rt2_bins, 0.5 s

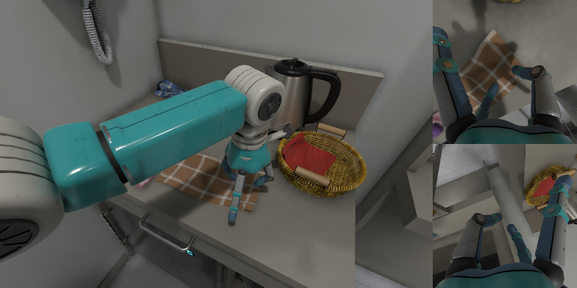R 334 -315 318, 58 -1 -81, 79 24 56, 16, tips 0 -15 123, 91 0 113, 0 14 123, -96 0 108. L 451 18 178, 11 -4 -99, -15 -99 2, 36, tips 0 24 123, 96 0 108, 0 -25 123, -95 0 110. Base. Head 13 41. Camera 158 18 532, 73 16 -66, 22 -98 0

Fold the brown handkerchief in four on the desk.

0 128 128 128 128 128 128 222 128 128 128 128 128 128 128 128 128 128 128 128 135 126 108 133 136 125 182 128 128 128 128 128 128 128 128 128 128 128 128 128 128 128 128 128
